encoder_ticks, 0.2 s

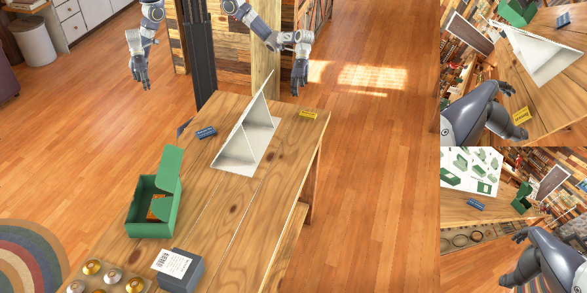R joints 61 31 -47 124 35 -95 1, 450 -255 173, 14 2 -99, 98 17 14, 82, tips 15 -2 124, 24 95 126, 6 95 126, -10 40 66, -21 40 59. L joints 59 54 -35 69 55 -82 -47, 558 469 130, 9 10 -99, -90 43 -4, 82, tips 15 2 124, 24 -95 125, 7 -95 126, -10 -41 66, -22 -39 60. Torso joints 565. Base. Camera 2099 123 1169, -75 -3 -66, 4 100 -9
2737,2402,1513,3457,2448,965,2061,82,15,-2,124,24,95,126,6,95,126,-10,40,66,-21,40,59,2719,2662,1648,2834,2672,1118,1511,82,15,2,124,24,-95,125,7,-95,126,-10,-41,66,-22,-39,60,565,0,0,2048

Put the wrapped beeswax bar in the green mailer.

2738,2402,1513,3458,2448,964,2061,82,16,-2,124,24,95,126,6,95,126,-10,40,65,-21,40,59,2653,2748,1661,2620,2697,1188,1383,82,15,2,124,24,-95,125,7,-96,126,-10,-41,65,-21,-39,60,565,0,0,2048
